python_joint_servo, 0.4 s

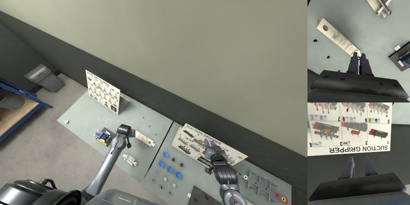R joints -38 12 11 136 -21 -51 27, 363 -300 314, 71 0 -71, 0 100 0, 30. L joints -23 1 -4 107 4 -84 18, 292 225 122, 0 -1 -100, -31 95 -1, 11. Torso joints 700. Base. Head 15 64. Camera 220 16 992, 42 11 -90, 26 -97 0
right.servo_j([-0.670, 0.210, 0.200, 2.376, -0.359, -0.890, 0.463])
right.gripper.move(0.030)
left.servo_j([-0.399, 0.014, -0.074, 1.867, 0.076, -1.468, 0.315])
left.gripper.move(0.011)
torso.move(0.700)
base.move(0.000, 0.000, 0.000)
head.move(0.262, 1.117)

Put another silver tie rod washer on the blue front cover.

right.servo_j([-0.670, 0.210, 0.200, 2.377, -0.357, -0.891, 0.461])
left.servo_j([-0.438, -0.047, 0.097, 2.008, 0.253, -1.566, 0.483])
left.gripper.move(0.008)
head.move(0.264, 1.117)
